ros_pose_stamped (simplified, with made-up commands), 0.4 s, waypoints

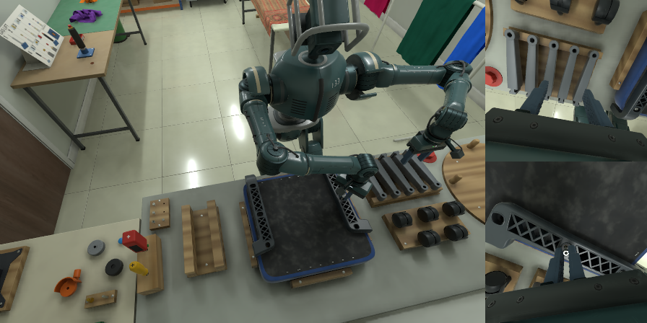R 417 62 125, 0 0 -100, -76 -65 0, 10. L 365 326 222, 0 0 -100, 1 -100 0, 60. Base. Camera 766 -377 968, -57 8 -82, 18 98 -3
right_pose: {position: {x: 0.4166, y: 0.0624, z: 0.1254}, orientation: {x: 0.908, y: -0.418, z: 0.000, w: 0.001}}
right_gripper: {position: 0.0101}
left_pose: {position: {x: 0.3648, y: 0.3260, z: 0.2220}, orientation: {x: -1.000, y: -0.003, z: -0.001, w: 0.000}}
left_gripper: {position: 0.0602}
base: {forward: 0.0000, left: 0.0000, turn_left: 0.000}

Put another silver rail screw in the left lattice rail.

right_pose: {position: {x: 0.4165, y: 0.0624, z: 0.1182}, orientation: {x: 0.909, y: -0.417, z: 0.000, w: 0.001}}
right_gripper: {position: 0.0073}
base: {forward: 0.0000, left: -0.0001, turn_left: 0.000}
